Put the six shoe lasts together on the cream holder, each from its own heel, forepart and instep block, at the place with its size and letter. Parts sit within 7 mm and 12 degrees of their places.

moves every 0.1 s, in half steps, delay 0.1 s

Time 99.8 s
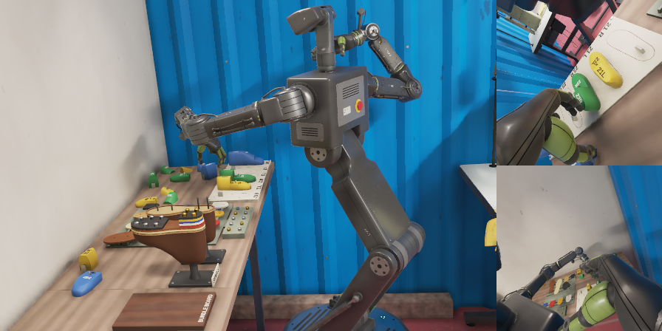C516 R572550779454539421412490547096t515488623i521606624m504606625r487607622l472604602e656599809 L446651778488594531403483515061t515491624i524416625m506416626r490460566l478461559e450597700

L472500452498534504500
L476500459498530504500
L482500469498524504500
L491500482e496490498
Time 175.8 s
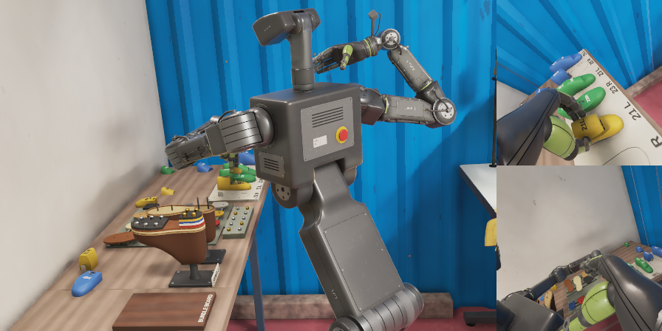C516 R558550681434539436427490568096t515488623i521606624m504606625r487607622l472604602e647599690 L471650750500600500487500401031t514478624i523431625m506431625r490457556l478458551e438605658

B490510501
B496504500
hold
Lt502485497
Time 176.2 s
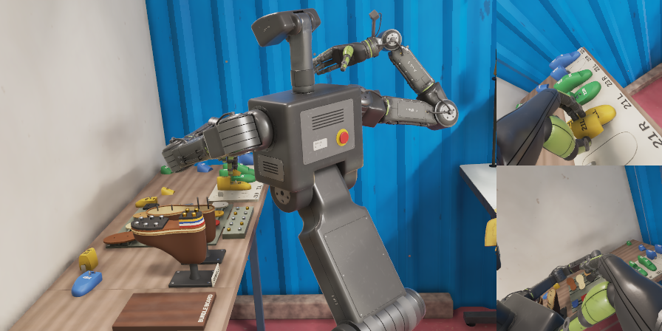C516 R557550676434539436427490568096t515488623i521606624m504606625r487607622l472604602e646599683 L471650744500600500487500401031t514478624i523431625m506431625r490457556l478458551e437605651

hold
hold
hold
hold
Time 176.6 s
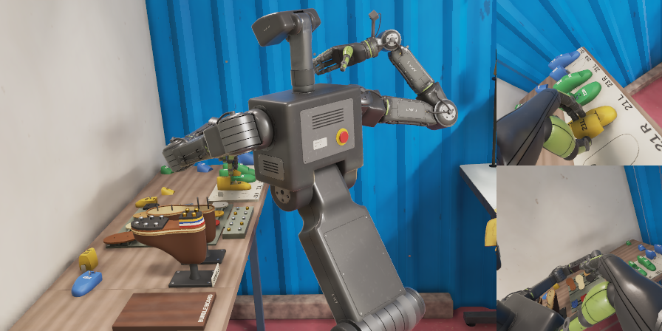C516 R557550677435539435427490568096t515488623i521606624m504606625r487607622l472604602e646599684 L471651745500600500487500401031t515478624i523431625m506431625r490457556l478458551e437605651

hold
hold
L502488505
L502482514
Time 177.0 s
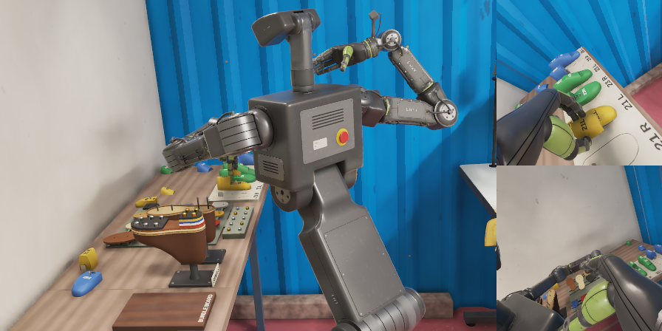C516 R557550677435539435427490568096t515488623i521606624m504606625r487607622l472604602e646599684 L471650745500600500487500401031t515478624i523431625m506431625r490457556l478458551e437605651

L504504531
L506534541
L506544532
L503536517e524504514
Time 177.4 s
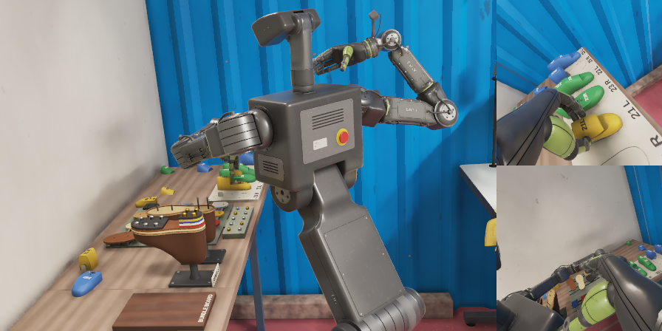C516 R557550677435539435427490568096t515488623i521606624m504606625r487607622l472604602e646599684 L472654753500600499487499401031t515478624i523431625m506431625r490457556l478458551e443604656

R498498495 L500520504502500501500e510498507
hold
hold
hold
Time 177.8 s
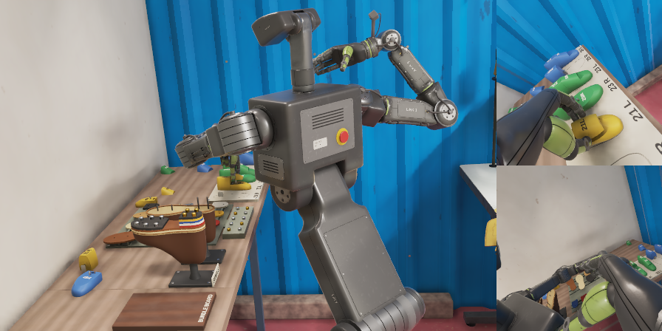C516 R557550676435539435427490568096t515488623i521606624m504606625r487607622l472604602e646599684 L472658754500600500487500401031t515478624i523431625m506431625r490457556l478458551e446605657

L499498497
L496502498
L492504498499498497500
L490504497e499496502
L493506496e497494501
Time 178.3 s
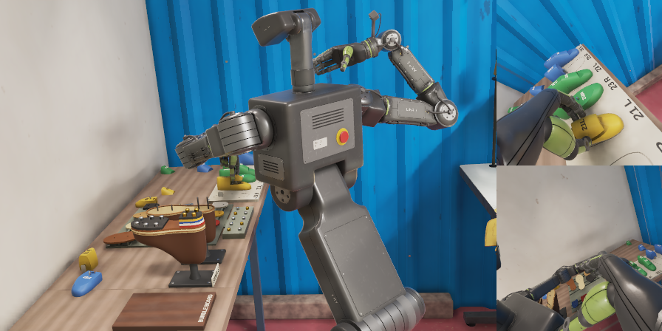C516 R557550677435539435427490568096t515488623i521606624m504606625r487607622l472604602e646599683 L471659754501600499487500401031t515478624i523431625m506431625r490457556l478458551e447605657

L495508497501500498500e500498500
L499508497e502500501
L499510497e504500502
L499512497e505502503
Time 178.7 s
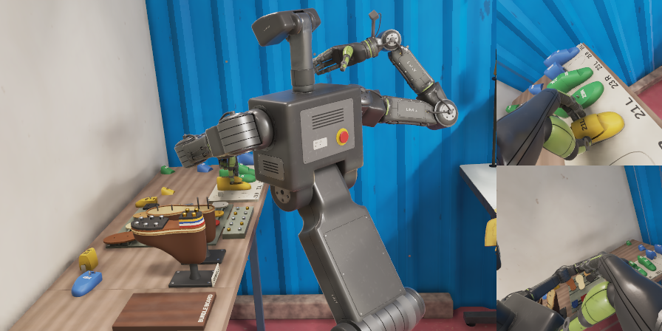C516 R557550676435539435427490568096t515488623i521606624m504606625r487607622l472604602e646599684 L470660754502600500487500401032t515478624i523431625m506431625r490457556l478458551e446604657

L500516496e504502502
L500520496e504504502
L497522496t503485497e505504503
L498522495e504506500
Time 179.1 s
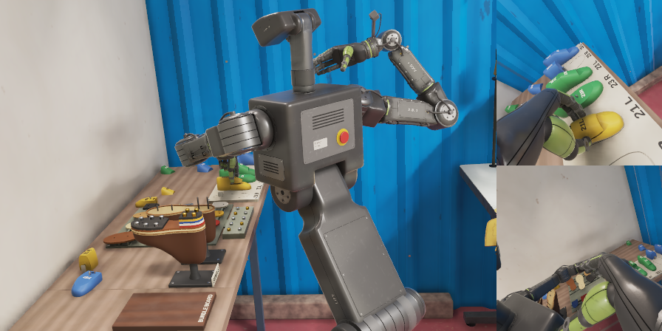C516 R557550676434539436427490568096t515488623i521606624m504606625r487607622l472604602e646599684 L470662754502600500487501401032t514478624i523431625m506431625r490457556l478458551e446604658

L500520496e504504500
L500524496e506506501
L498524495e507508504
L498500499500500500500
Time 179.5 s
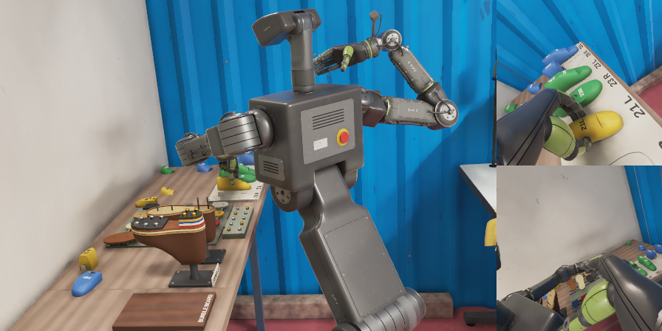C516 R558550676435539436427490568096t515488623i521606624m504606625r487607622l472604602e646599684 L470663754502600501487501401032t514478624i523432625m506431624r490457556l478458551e446603658

L499500497
hold
hold
Lt501485496
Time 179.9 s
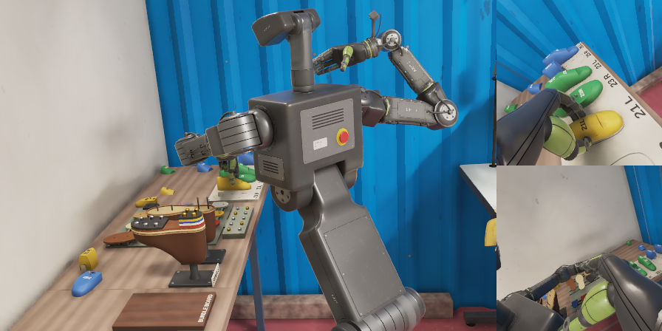C516 R557550677435539435427490568096t515488623i521606624m504606625r487607622l472604602e646599684 L470663755502600501487501401032t515478624i523431625m506431625r490457556l478458551e446603658

hold
L498502495497500501500t500489498i499506499m500505499
L498500495t500496500i500502500m500502500
Lt500501500i500499500m500499500
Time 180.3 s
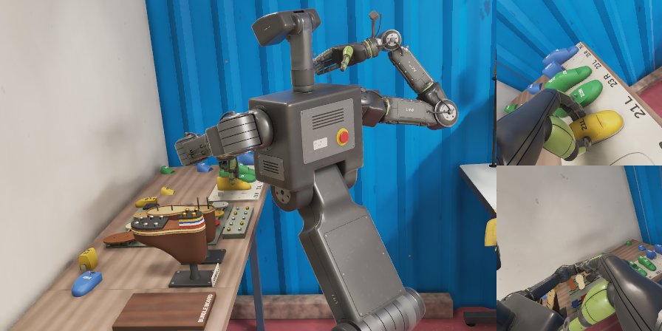C516 R557550676435539435427490568096t515488623i521606624m504606625r487607622l472604602e646599684 L470663754502600500487500401032t515478624i523431625m506431625r490457556l478458551e446603658

L500498496t501503500i500497500m500497500
L500494496t501505500i500495500m500495500
L498472495t501511500i500487500m500488500r500500503l500502503
L494446490500502500500t500508500i500489500r500501504l500501503
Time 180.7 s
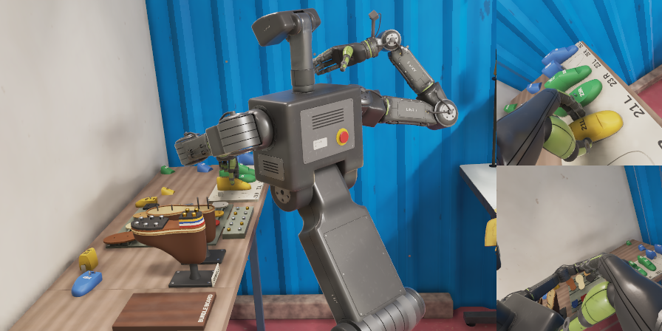C516 R557550677435539435427490568096t515488623i521606624m504606625r487607622l472604602e646599684 L470662754502600499488500401038t515481624i524428626m506428625r490457556l478458551e446603658

L480436470499510502500i500493500m500494500r500503505l501502506
L463440445497520505500r500502506l501501503
L447460426497526505500r500500504
L439476416497528505500r500499503l500500502
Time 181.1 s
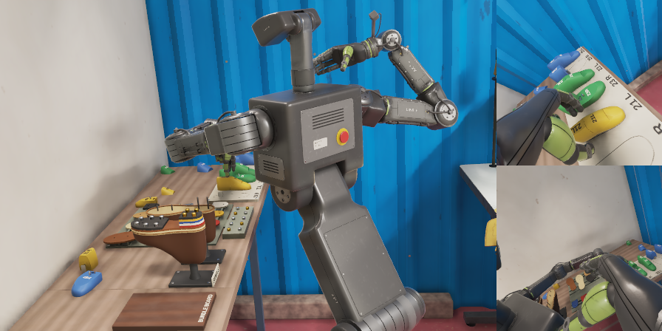C516 R557550677435539435427490568096t515488623i521606624m504606625r487607622l472604602e646599684 L466651748500600499480498402056t515489624i524418626m506418625r490460562l479460556e437598653

L435490411495528506500t500499500r500500502e436492432
L438498410495530506500e443492431
L438500410495530506500r500501501l500500502
L438500410495530506500
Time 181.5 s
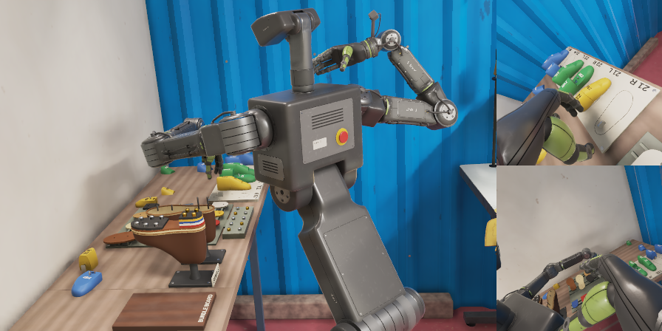C516 R557550676435539435427490568096t515488623i521606624m504606625r487607622l472604602e646599683 L452648730494600497460495408056t515489624i524418626m506418625r490460565l478460558e423596638

L438500410495530506500
L436500409495530506500l501501501
L435500411495530506500
L437500412495530506500e475488434
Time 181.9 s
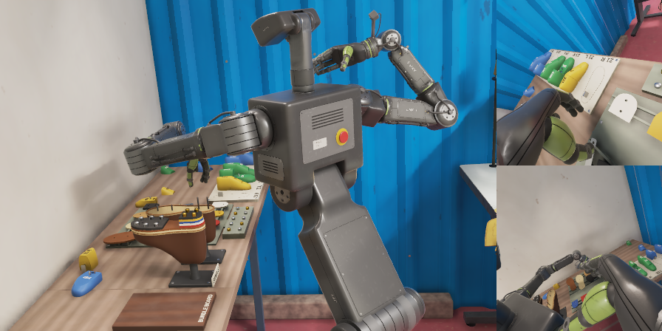C516 R557550677435539435427490568096t515488623i521606624m504606625r487607622l472604602e646599683 L439648711488599495441489420055t515488624i524418626m506418625r490460566l478461560e414597622

L438500410495530506500
L436500409495530506500
L438500410495530506500
L437500412495530506500
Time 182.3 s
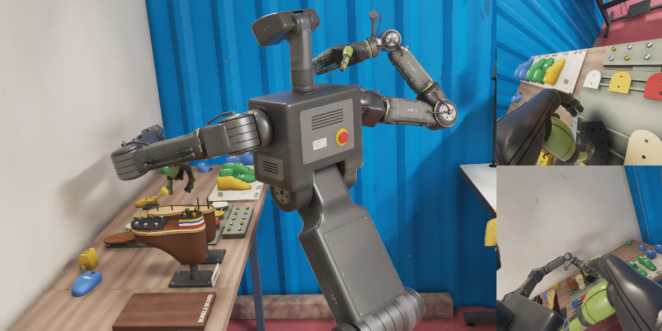C516 R557550676435539435427490568096t515488623i521606624m504606625r487607622l472604602e646599683 L425648692483598496425484435055t515488624i524418626m506418625r490460566l479461560e409595606

L437500412495530506500
L437500412496530507500
L439500413495530509500e498482443
L439498413494530508500
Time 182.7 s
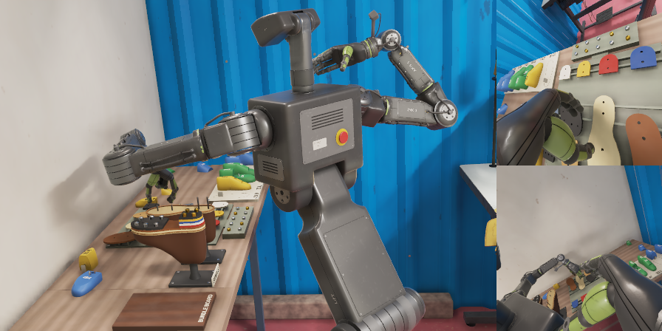C516 R557550676435539435427490568096t515488623i521606624m504606625r487607622l472604602e646599683 L411649673477597497414479454055t515488624i524418626m506418625r490460566l479461560e408593592

L437498412495530506500
L437500412495530506500
L437500412495530506500
L439500413495530506500
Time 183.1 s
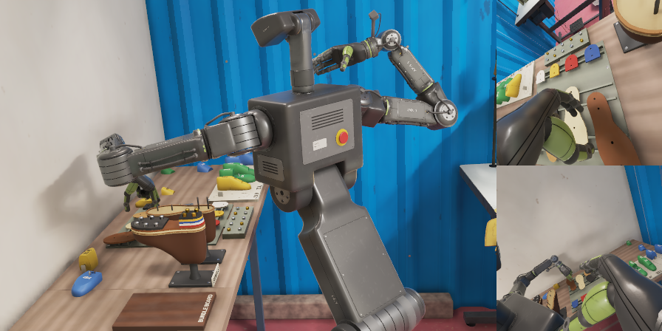C516 R557550676435539435427490568096t515488623i521606624m504606625r487607622l472604602e646599684 L397649654472596500407473475055t515488624i524418626m506418625r490460566l479461560e408590581

L439500413495530509500
L439500413495528509500
L439500413495526506500
L437502412496524504500e510486467
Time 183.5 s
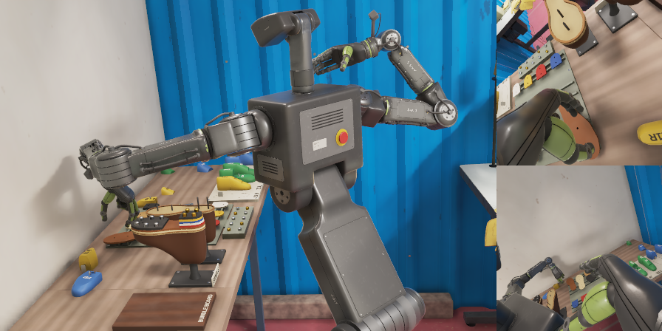C516 R557550676435539436427490568096t515488623i521606624m504606625r487607622l472604602e646599684 L383649635467594504406467497055t515488624i524418626m506418625r490460566l479461560e410588572

L438504415497526505500e506486474
L440508418496526507500
L456516440496524507500
L474518462496518504500
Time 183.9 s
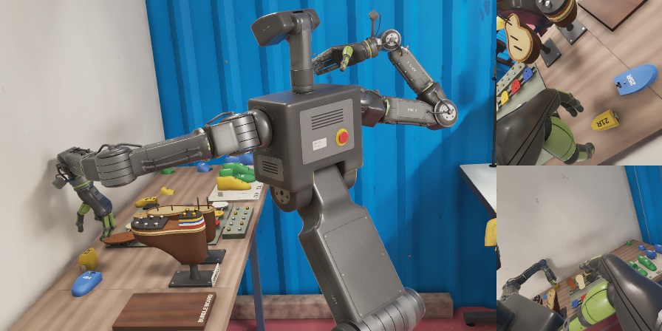C516 R557550676435539436427490568096t515488623i521606624m504606625r487607622l472604602e646599683 L368650614464593509409463518055t515488624i524418626m506418625r490460566l479461560e412586565

L490510484496510503500
hold
hold
L501498503
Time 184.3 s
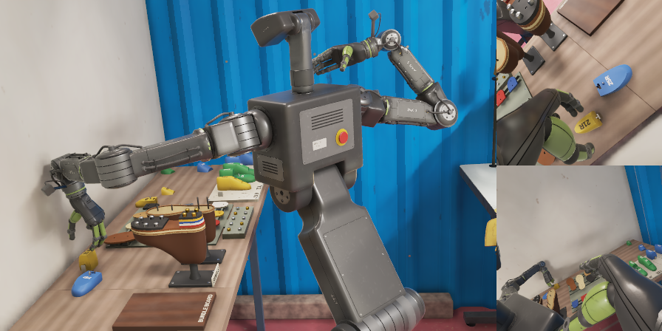C516 R557550676435540436427490568096t515488623i521606624m504606625r487607622l472604602e646599683 L366653611464593510411462525055t515488624i524418626m506418625r490460566l479461560e413586565

L501502503
L503518504
L506534505501502498500
L505544507
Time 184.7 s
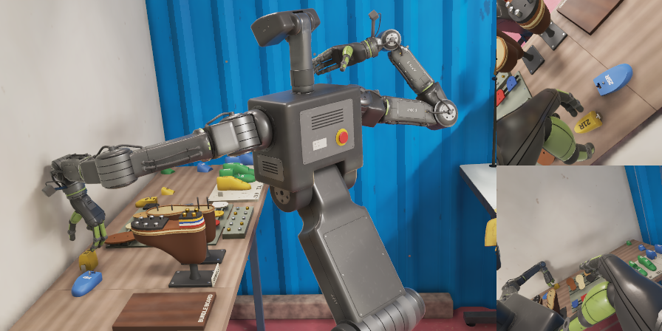C516 R557550676435540436427490568096t515488623i521606624m504606625r487607622l472604602e646599683 L366654611463593510411462525055t515488624i524418626m506418625r490460566l479461560e412587565

L504546506
L503544504
L502540501
L502524501
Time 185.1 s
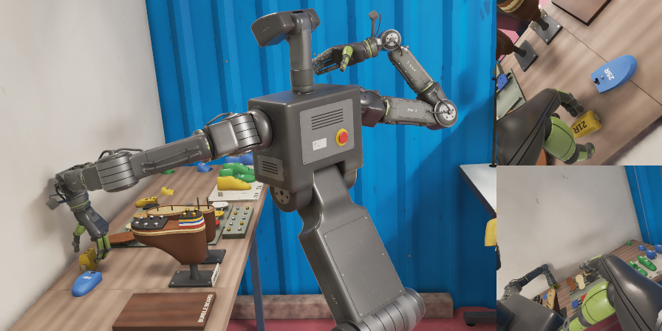C516 R557550676435540436427490568096t515488623i521606624m504606625r487607622l472604602e646599683 L367664612464593510411463525055t515488624i524418626m506418625r490460566l479461560e412590567

hold
L501498498
hold
hold
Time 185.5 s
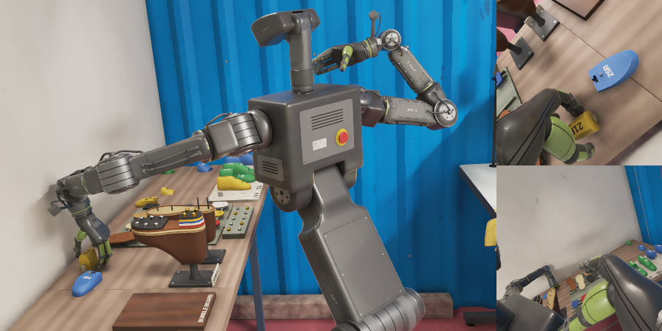C516 R557550676435540436427490568096t515488623i521606624m504606625r487607622l472604602e646599683 L367668612464593511411463525055t515488624i524418626m506418625r490460566l479461560e412591568

hold
L501498503
L503498504
hold
hold
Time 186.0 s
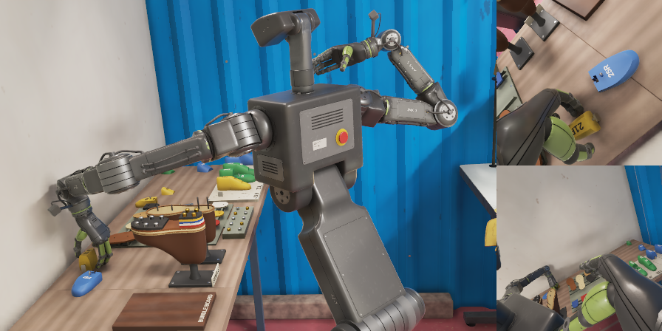C516 R557550676435540436427490568096t515488623i521606624m504606625r487607622l472604602e646599683 L367668612464593511411463525055t515488624i524418626m506418625r490460566l479461560e412591568

hold
Lt500488500i500511500m500512500
Li500512500
Lt500489500i500512500m500512500
Lt500494500m500505500
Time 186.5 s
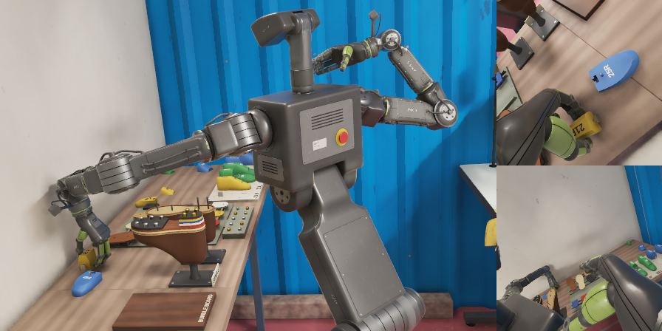C516 R557550676435540436427490568096t515488623i521606624m504606625r487607622l472604602e646599683 L367668612464593511411463525037t515480624i524427626m506428625r490460566l479461560e412591568

Lt500496499i500503499m500502499l500500499
Lt501484496i499507498m500506497r500499498l500500498
Lt503473492i498512496m499511495r500500497l501500497
Lt503472492i498514497m499512496r500500497
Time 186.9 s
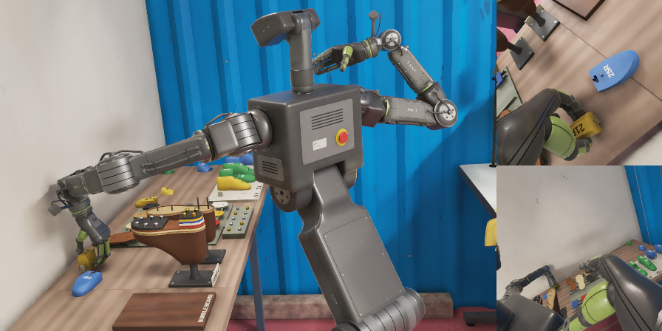C516 R557550676435540436427490568096t515488623i521606624m504606625r487607622l472604602e646599683 L367668612464593511411463525034t515478624i524429626m506430625r490460565l479461559e412591568

Lt503472491i498516496m499514495r500500497l501500497
Lt503473492i499516496r500500497
Lr500500497l500500497
Lr500500497
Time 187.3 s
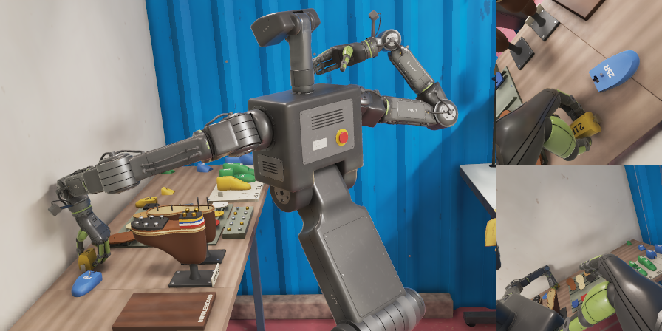C516 R557550676435539436427490568096t515488623i521606624m504606625r487607622l472604602e646599683 L367668612464593511411463525033t515477624i524429625m506430625r491460561l480461555e412591568

hold
Lr499499498l500499498
hold
L500500500
Lr500499498l500499499
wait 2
L503476504r500498499l500499499
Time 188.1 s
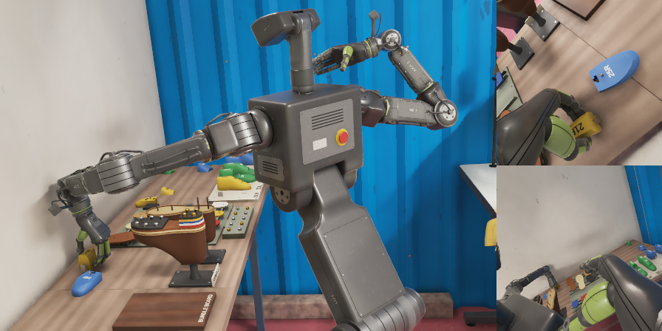C516 R557550676435539436427490568096t515488623i521606624m504606625r487607622l472604602e646599683 L367668612464593511411463525033t515478624i524429625m506430625r490459557l478459552e412591568

L509454513500496500500
L525452535500482500500
L543464557500472500500
L554478574499470502500e492494521
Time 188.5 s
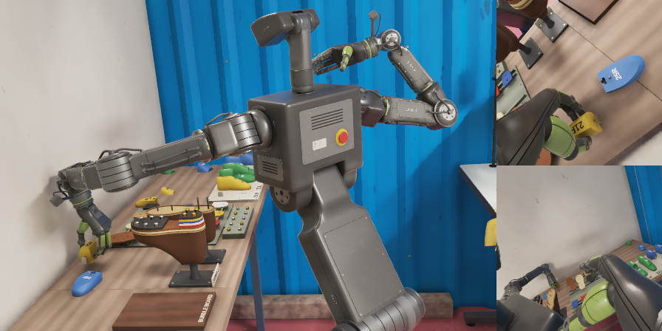C516 R557550676435540436427490568096t515488623i521606624m504606625r487607622l472604602e646599683 L370661616464593508409463520031t515477624i524430625m506431625r490457556l478458551e412589567

L561488583500470500500e491498527
L564494586500470500500
L564498586500468500500
L562498585502466501500
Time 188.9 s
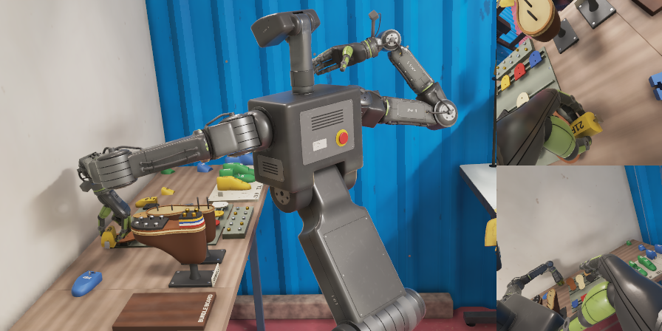C516 R557550676435539436427490568096t515488623i521606624m504606625r487607622l472604602e646599684 L382658633462593499407462500031t515477624i524430625m506431625r490457556l478458551e410589573

L563498583503466499500
L562498585501466498500
L562498585500466500500
L562498585502466501500
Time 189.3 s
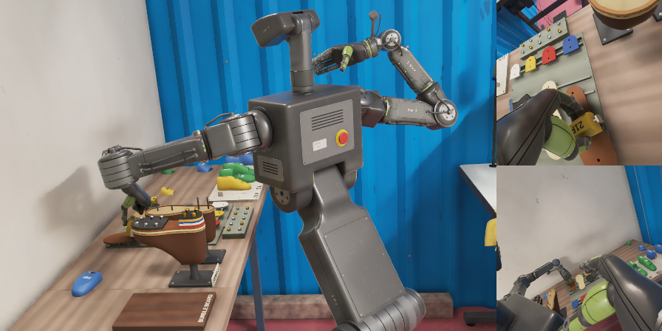C516 R557550676435540436427490568096t515488623i521606624m504606625r487607622l472604602e646599684 L396658651464593490410463476031t515477624i524430625m506431625r490457556l478458551e409593583

L563498583502466501500e500508563
L563498583500466500500e502506566
L561498583500466500500e506508568
L561498583503466499500t501474492m500512496e510512570
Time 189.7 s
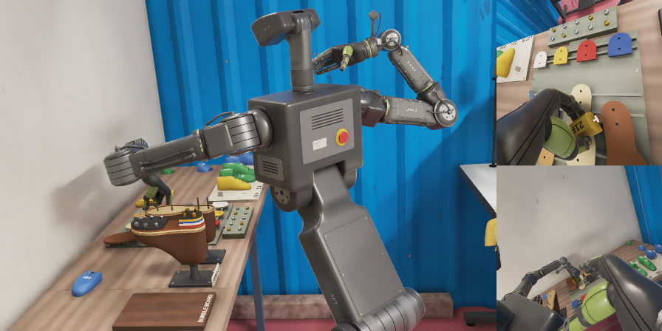C516 R557550676435539436427490568096t515488623i521606624m504606625r487607622l472604602e646599683 L411658672467592480421462452031t515477624i524430625m506431625r490457556l478458551e409595601

L561498584503466499500e513510572
L561498583500466500500e519510574
L561498583500466500500e523504579
L561496583502466501500
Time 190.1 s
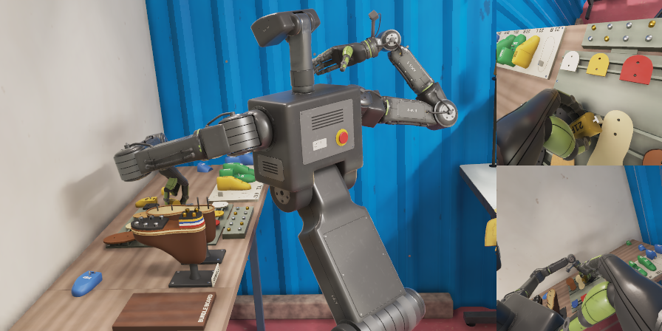C516 R557550676435539436427490568096t515488623i521606624m504606625r487607622l472604602e646599684 L423658688473592473434462436031t514476624i524430625m506431625r490457556l478458551e411597613

L561498583502466501500
L562498581502468501500
L561498580502468501500
L561498580502466501500t504474492
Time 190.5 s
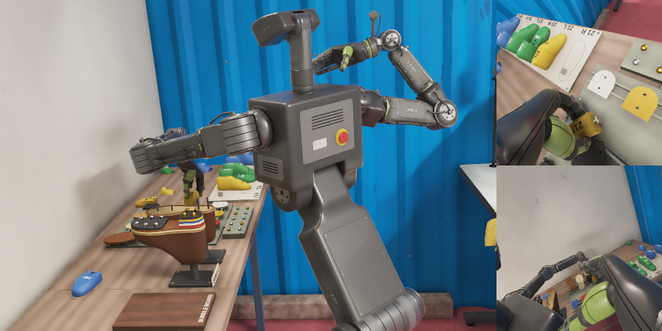C516 R557550677435539435427490568096t515488623i521606624m504606625r487607622l472604602e646599683 L436658706480592467452461421031t514476624i524430625m506431625r490457556l478458551e419598631

L561496580503466499500
L561496580503466499500
L559498579502468501500e572488574
L552498566500472500500
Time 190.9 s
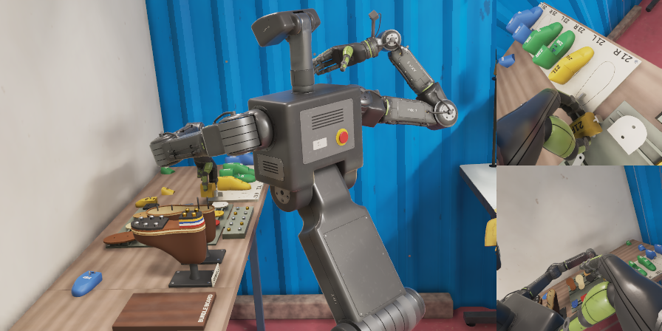C516 R557550677435539435427490568096t515488623i521606624m504606625r487607622l472604602e646599684 L450658724489592464474462411031t515476624i524430625m506431625r490457556l478458551e431598648

L537496550500478500500
L519498525502488501500
L506496505
hold
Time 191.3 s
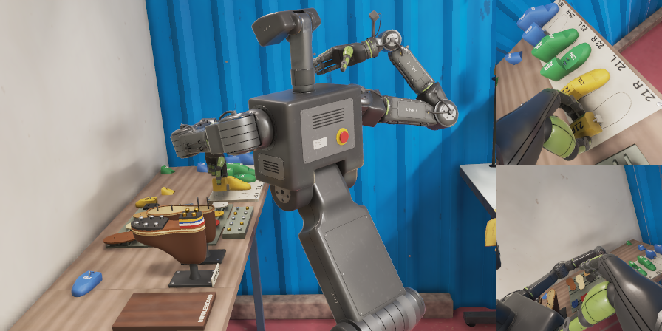C516 R558550677435539435427490568096t515488623i521606624m504606625r487607622l472604602e646599683 L459658736495592462489461408031t515476624i524430625m506431625r490457556l478458551e444596658

L497498496
hold
hold
L500502496504498500500
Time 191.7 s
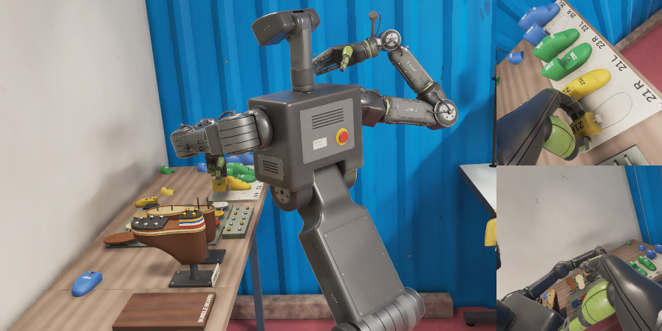C516 R557550676435539435427490568096t515488623i521606624m504606625r487607622l472604602e646599683 L459658736494592462489462408031t515476624i524430625m506431625r490457556l478458551e443597658

L496506494507496499500
L493508492507496499500
L496508494505498498500
L498508495
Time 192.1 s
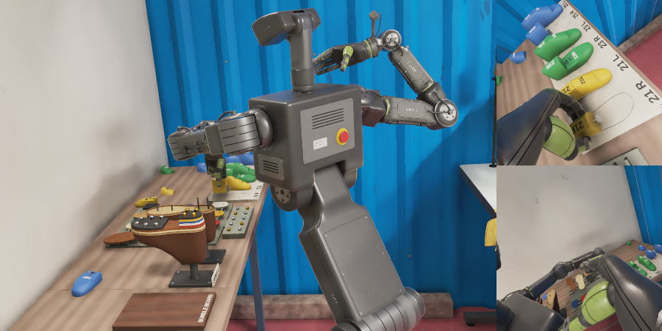C516 R557550677435539435427490568096t515488623i521606624m504606625r487607622l472604602e646599683 L458660736495594466491466407031t515476624i524430625m506431625r490457556l478458551e441598656

L500510496
L499496497500500500500
L498490495
L498492495
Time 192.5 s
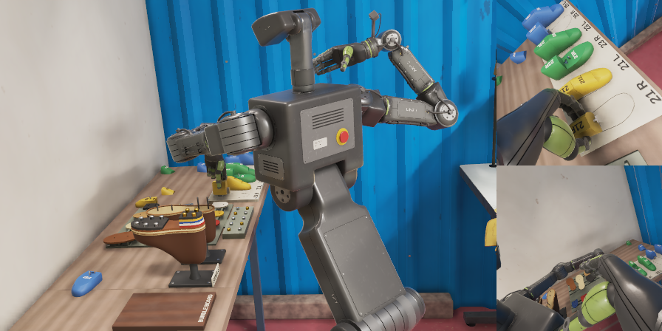C516 R557550677434539435427490568096t515488623i521606624m504606625r487607622l472604602e646599683 L458661736496594467491467406031t515476624i524430625m506431625r490457556l478458551e440599655

hold
hold
hold
L499492493509500500500
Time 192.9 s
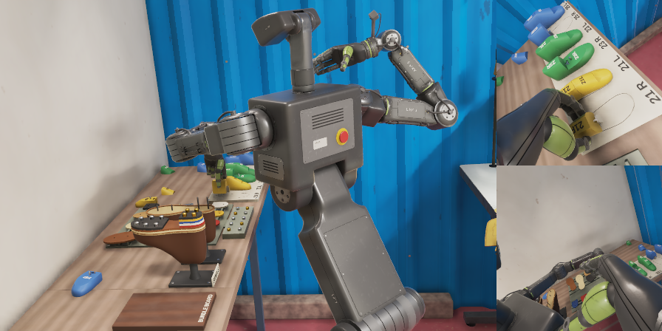C516 R557550677435539435427490568096t515488623i521606624m504606625r487607622l472604602e646599683 L458660736496594467490467406031t515476624i524430625m506431625r490457556l478458551e440599655

L498488490515500501500
L498490490512500499500
L500494496
hold
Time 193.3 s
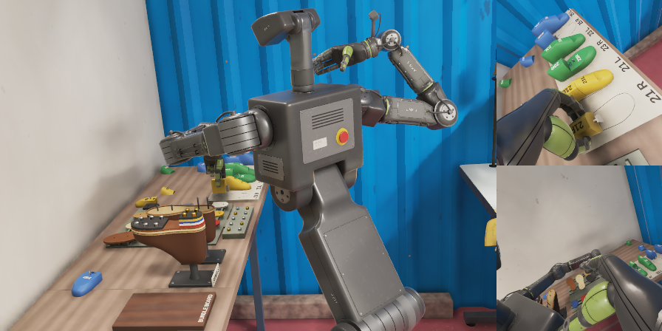C516 R557550676435539435427490568096t515488623i521606624m504606625r487607622l472604602e646599683 L458659735496597475491474404031t515476624i524430625m506431625r490457556l478458551e436599651

hold
Li497516496
hold
L498496495
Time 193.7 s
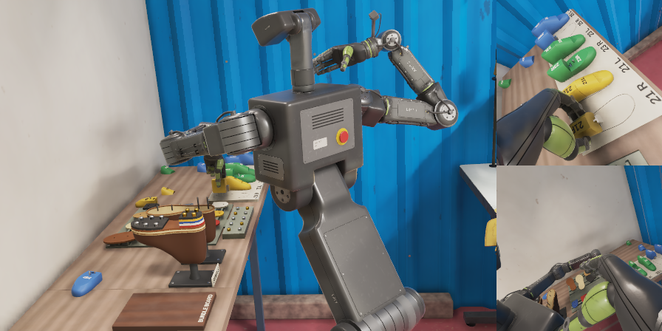C516 R557550677434539435427490568096t515488623i521606624m504606625r487607622l472604602e646599683 L458659735496597474490474404031t515476624i523430626m506431625r490457556l478458551e436599651

L499494493
hold
hold
hold
L500500500502502501500
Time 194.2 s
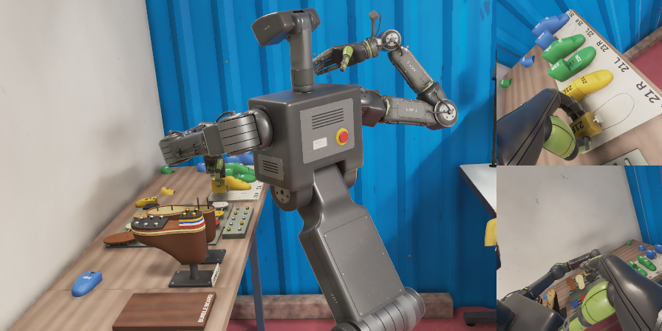C516 R557550677435539435427490568096t515488623i521606624m504606625r487607622l472604602e646599683 L458659734496597474490474404031t515476624i523430626m506431625r490457556l478458551e435599651

L500504500503504499500
L502508501504504497500
L500508500504504497500
L501510498
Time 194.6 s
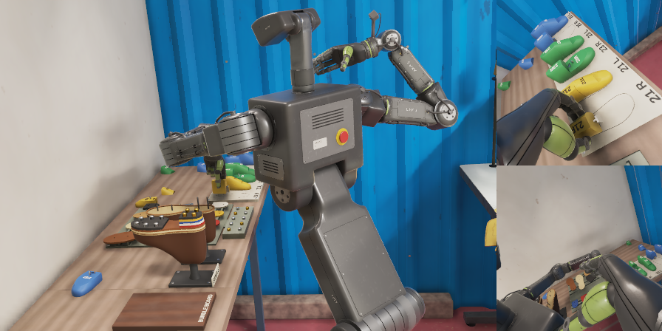C516 R557550677435539435427490568096t515488623i521606624m504606625r487607622l472604602e646599683 L458660735496597476488476404031t515476624i523430626m506431625r490457556l478458551e435600651

L499510497
L499508497
L499508497
L499510497
